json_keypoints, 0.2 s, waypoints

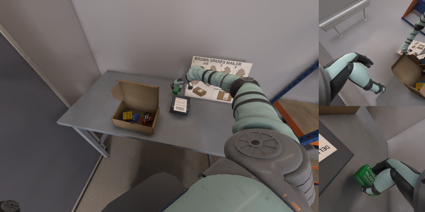R 581 -488 61, 10 -13 -99, 80 59 0, 35, tips 13 14 105, 17 61 105, 3 61 105. L 453 222 367, 31 -65 -70, -32 62 -72, 65, tips 12 0 105, 18 -78 105, 4 -78 105. Base. Head -30 43. Camera 118 -43 570, 56 -37 -75, -50 -86 5
{"right": {"points": [569.1, -471.6, 179.5, 558.9, -503.9, 61.2, 602.9, -471.4, 61.2], "thumb": [12.8, 13.9, 104.5], "index": [17.3, 61.2, 104.9], "middle": [3.5, 61.1, 105.1]}, "left": {"points": [415.3, 300.0, 450.5, 439.0, 248.8, 336.4, 466.0, 196.0, 397.4], "thumb": [12.5, -0.5, 104.6], "index": [17.7, -78.1, 105.4], "middle": [3.6, -78.3, 105.2]}, "base": [0.0, 0.0, 0.000], "head": [-0.527, 0.753]}

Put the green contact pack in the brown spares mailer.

{"right": {"points": [560.9, -458.9, 207.3, 559.3, -486.4, 88.8, 592.4, -463.5, 89.9], "thumb": [13.8, 33.2, 100.6], "index": [17.0, 49.6, 102.1], "middle": [3.1, 53.5, 103.1]}, "left": {"points": [415.8, 299.8, 450.4, 439.4, 248.4, 336.3, 466.4, 195.8, 397.3], "thumb": [12.6, -0.4, 104.6], "index": [17.8, -78.6, 105.4], "middle": [3.6, -78.8, 105.2]}, "base": [-0.2, 0.1, 0.000]}
